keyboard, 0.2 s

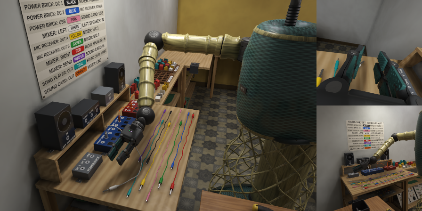R -161 637 756, -48 40 -78, -86 -7 50, 34. Base. Camera 762, 1 46 89, 100 -2 0

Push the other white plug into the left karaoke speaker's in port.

> a3 f31 s17 k2 e2 l2
